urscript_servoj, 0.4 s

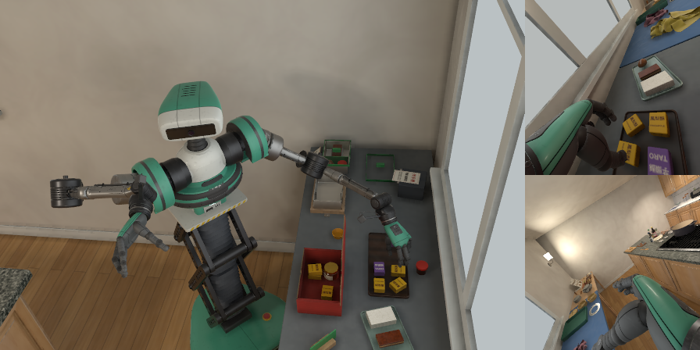R joints 5 115 27 118 54 -77 151, 494 -401 627, 95 3 -31, 5 -100 4, 96, tips 15 -12 123, 21 106 124, 4 106 125, -13 107 122, -28 104 102. L joints 32 46 -16 68 62 -50 -17, 600 441 105, 14 -5 -99, -98 13 -15, 54, tips 15 -13 125, 24 -81 125, 7 -81 125, -10 -40 66, -21 -39 60. Torso joints 371. Base. Camera 1446 -565 1607, -67 38 -64, 56 82 -10
servoj([0.0836, 2.0139, 0.4740, 2.0621, 0.9427, -1.3518, 2.6361]) # right
rq_move(0) # right
set_thumb([0.015, -0.012, 0.123]) # right
set_index([0.021, 0.106, 0.124]) # right
set_middle([0.004, 0.106, 0.125]) # right
set_ring([-0.013, 0.107, 0.122]) # right
set_little([-0.028, 0.104, 0.102]) # right
servoj([0.5557, 0.8086, -0.2854, 1.1849, 1.0771, -0.8721, -0.3026]) # left
rq_move(112) # left
set_thumb([0.015, -0.013, 0.125]) # left
set_index([0.024, -0.081, 0.125]) # left
set_middle([0.007, -0.081, 0.125]) # left
set_ring([-0.010, -0.040, 0.066]) # left
set_little([-0.021, -0.039, 0.060]) # left
set_torso([0.371])
set_base([0.000, 0.000, 0.0000])

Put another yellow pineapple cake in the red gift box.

servoj([0.0862, 2.0125, 0.4743, 2.0645, 0.9431, -1.3531, 2.6352]) # right
servoj([0.7131, 0.6533, -0.3759, 0.9685, 0.9519, -0.8092, -0.2995]) # left
set_thumb([0.015, -0.012, 0.125]) # left
set_ring([-0.011, -0.040, 0.066]) # left
set_little([-0.021, -0.039, 0.059]) # left
set_base([0.000, 0.000, -0.0004])
